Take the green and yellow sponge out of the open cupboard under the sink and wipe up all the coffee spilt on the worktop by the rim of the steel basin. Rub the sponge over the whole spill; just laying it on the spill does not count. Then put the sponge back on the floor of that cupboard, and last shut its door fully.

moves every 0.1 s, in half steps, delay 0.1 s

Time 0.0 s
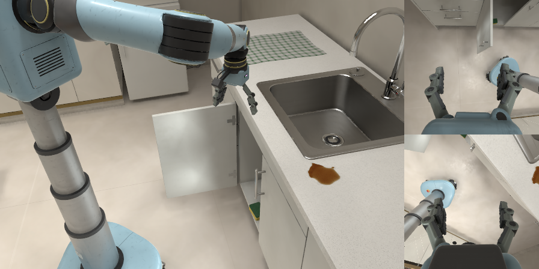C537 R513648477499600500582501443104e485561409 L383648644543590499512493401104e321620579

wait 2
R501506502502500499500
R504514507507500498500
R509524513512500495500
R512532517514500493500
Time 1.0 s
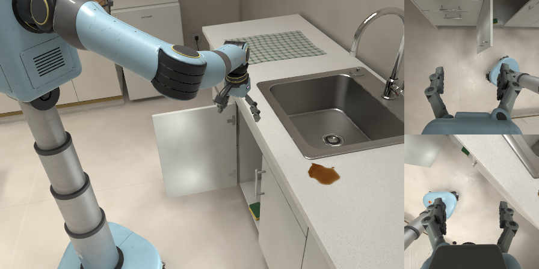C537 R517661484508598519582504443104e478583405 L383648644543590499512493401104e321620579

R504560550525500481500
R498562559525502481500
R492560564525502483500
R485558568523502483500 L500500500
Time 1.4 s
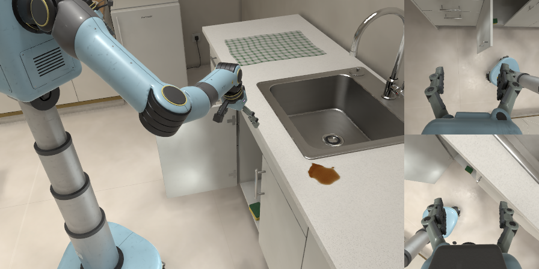C537 R517674496520591535582504443104e466606409 L383648644543590499512493401104e321620579

R478552573521502482500
R473546578519500482500
R468538581518500484500
R464532578516500485500
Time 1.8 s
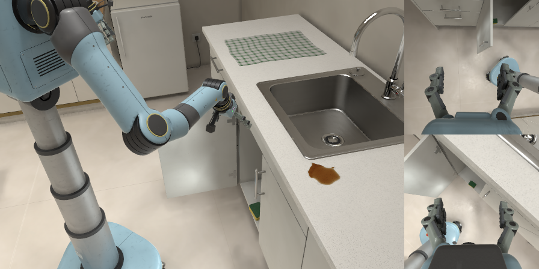C537 R511685515531582549582502443104e451625420 L383648644543590499512493401104e321620579

R463524573514500487500
R465518568511500488500
R467512558508500492500
R472506547508500494500
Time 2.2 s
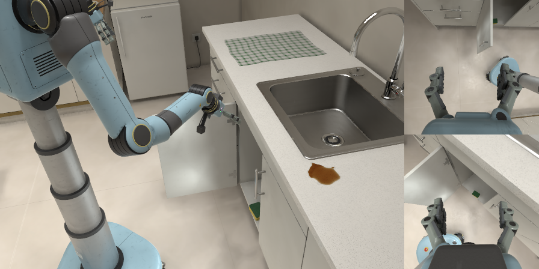C537 R504689527537576554582500443104e439635431 L383648644543590499512493401104e321620579

R479504534505500495500
R489502520
hold
hold
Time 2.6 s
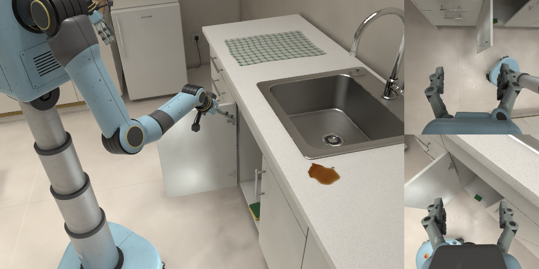C537 R502689532538574555582500443104e435638436 L383648644543590499512493401104e321620579

hold
hold
hold
R498502500 L500502500
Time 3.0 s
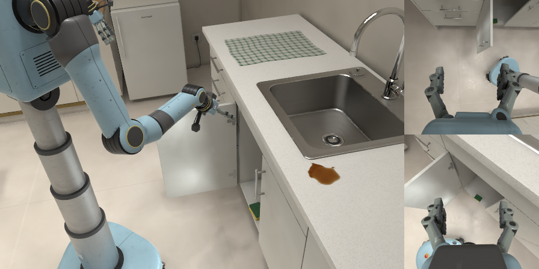C537 R502689532538574555582500443104e435638435 L383648644543590499512493401104e321620579

R498508500e500508498 L500508500e500508500
R500514500e500516498 L500516498e500518500
R500522500e500524498 L499522498e500526500
R500526500e500528498 L500526500e500530500
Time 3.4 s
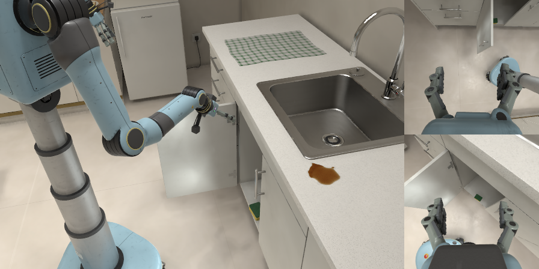C537 R502693532538574555582500443104e435641435 L383651644543590499512493401104e321623579

R500534500e500536498 L500534500e500536502
R500540500e500540498 L500540500e500542500
R500546500e498542500 L498546500e498544500
R498550500e498542501 L498550500e499544498
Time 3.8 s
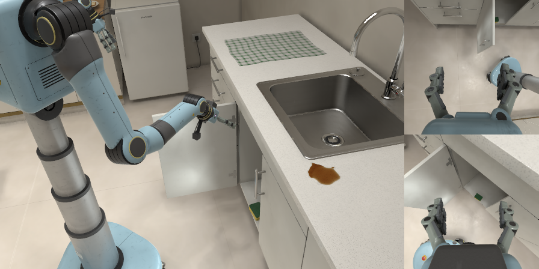C537 R502703532538574555582500443104e435649435 L383661644543590499512493401104e321632579

R498550500e498542501 L500550500e499544498
R500544500e500542498 L500544500e500544500
R500542500e500542498 L500542500e500544500
R500540498e500542498 L500540500e500544500
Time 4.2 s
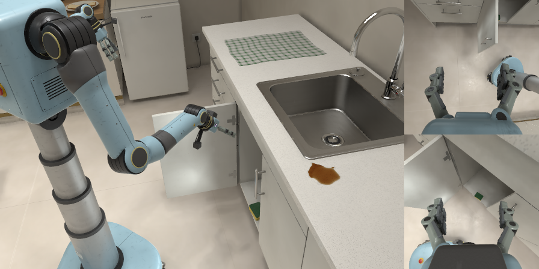C537 R501712532538574555582500443104e435658436 L383670644543590499512493401104e321641578

R500542500e500542498 L500542498e500544500
R500542500e500542498 L500542498e500544500
R500540500e500542498 L500540500e500542502
R498540500e500542498 L498540500e500542502
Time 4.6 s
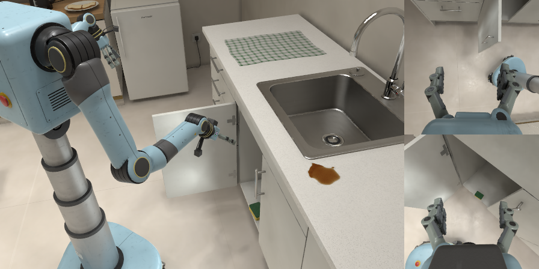C537 R502722532538574555582500443104e435667436 L383680644543590499512493401104e321650579

R498540500e500542498 L498540500e500542502
R498542500e500542498 L498544500e500544500
R500542498e502542499 L500542500e500544502
R500540498e503542497 L500540500e500544502
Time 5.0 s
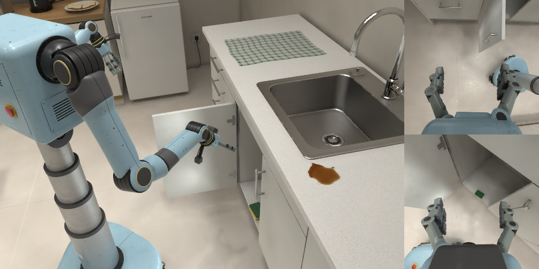C537 R501731532538574555582500443104e435676435 L383690644543590499512493401104e321660579

R500542500e502542499 L500542500e500544502
R500544500e500542500 L500542500e500544502
R500542500e500542498 L500542498e500544502
R500540500e503542497 L500540498e500544502
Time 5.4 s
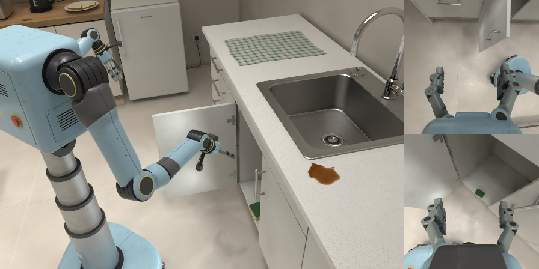C537 R501740532538574555582500443104e435685435 L383699644543590499512493401104e321669579

R498544500e500542498 L498544500e500546502
R498542500e500542498 L498542500e500544502
R500540500e502540499 L500540500e500544502
R500538498e503540497 L500538500e501544502
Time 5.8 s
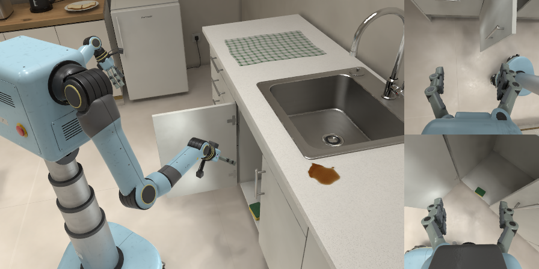C537 R501749532538574555582500443104e435694435 L383708644543590499512493401104e320679579

R500542500e502542499 L500544500e500544502
R500542500e502542499 L500544498e500544502
R500540500e502540499 L500540498e500544502
R500540498e502540499 L498540500e499544504
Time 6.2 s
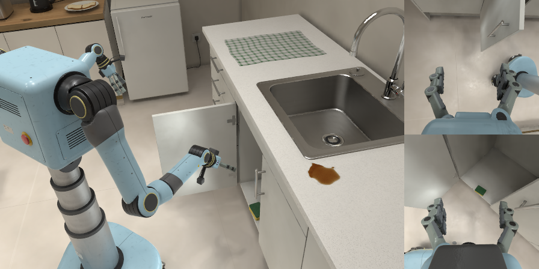C537 R501758532538574555582500443104e436703435 L383717644543590499512493401104e320689580

R500542500e502540499 L498542500e499544504
R500540500e502540499 L500540500e499544504
R498540500e503540497 L500538500e501544504
R499540498e503540497 L500540498e499544504
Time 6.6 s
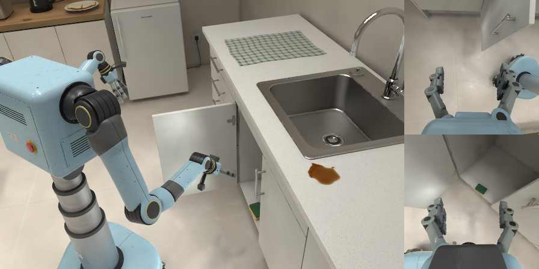C537 R501767531538574555582500443104e436712435 L383726644543590499512493401104e320698580

R500542500e502540499 L500542498e500546502
R500540500e504540499 L500540500e499544504
R500540500e504540499 L498540500e499544506
R500540500e502540499 L498540500e499544504
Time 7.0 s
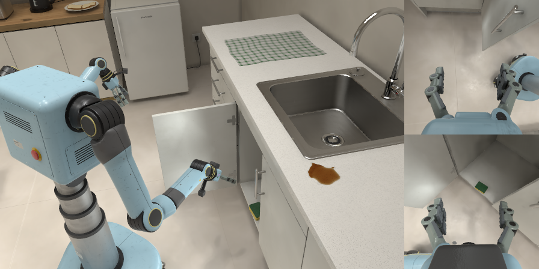C537 R501775531538574555582500443104e436720434 L383733644543590499512493401104e319708581

R500538500e504540499 L500538500e499544506
R500540500e502540499 L500540500e499546504
R500540500e502540499 L500542500e499546504
R500538502e505540497 L500538500e499544506
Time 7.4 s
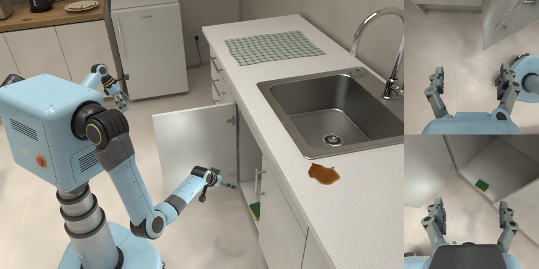C537 R501783532538574555582500443104e437729434 L383742644543590499512493401104e319718581

R500530500e507538496 L500530500e500544508
R500524500e508532494 L500524500e498538508
R500518500e505522495 L500516500e499526506
R500510500e502512499 L500508500e500514502
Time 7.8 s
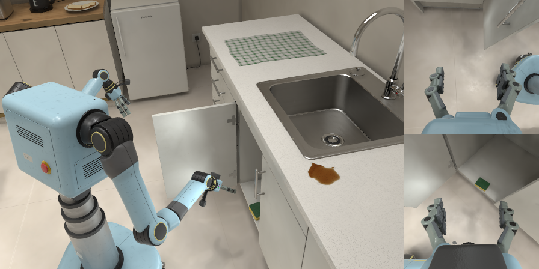C537 R501789532538574555582500443104e438736433 L383747644543590499512493401104e318725583

R500504500
hold
hold
hold
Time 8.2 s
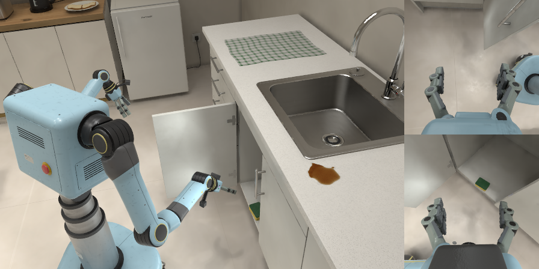C537 R502789532538574555582500443104e438736433 L383748644543590499512493401104e318726583

R500502500 L498504500
R498510500e500508498 L498512500e500510500
R499522498e501518496 L499522498e500522502
R499534498e503528497 L500534498e500536502
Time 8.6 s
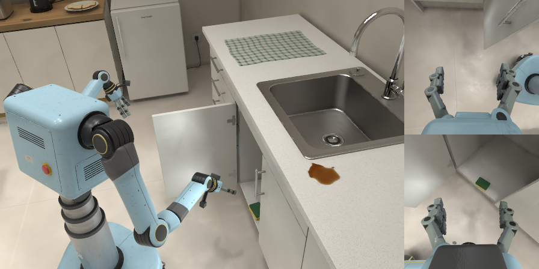C537 R501793532538574555582500443104e438738433 L383751644543590499512493401104e318728583

R500540500e503536497 L500542500e499542504
R498548500e502540499 L500550500e497548503
R499554498e502542500 L500554500500500500500e498550501
R499552498e502540500 L499550498e497548503
